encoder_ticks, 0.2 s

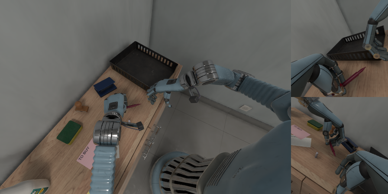R joints 40 43 -30 132 48 -91 48, 430 -41 907, -31 6 -95, 87 41 -26, 64, tips 16 43 128, 25 125 127, 6 124 127, -11 124 122, -27 127 106. L joints 29 46 -19 117 53 -64 18, 527 99 892, -8 -15 -99, -86 52 -1, 5, tips 16 -76 126, 25 -98 127, 6 -98 127, -11 -97 122, -28 -97 106. Torso joints 361. Camera 281 226 1448, 35 -37 -86, -66 -75 6
2504,2535,1702,3556,2597,1011,2595,64,16,43,128,25,125,127,6,124,127,-11,124,122,-27,127,106,2381,2573,1829,3381,2647,1317,2250,5,16,-76,126,25,-98,127,6,-98,127,-11,-97,122,-28,-97,106,361

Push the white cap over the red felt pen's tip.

2529,2490,1642,3543,2515,1030,2588,50,16,56,128,25,122,127,6,121,127,-11,122,122,-27,125,106,2326,2620,1911,3367,2753,1333,2254,0,17,-83,123,24,-93,126,6,-96,126,-11,-95,122,-28,-97,106,361
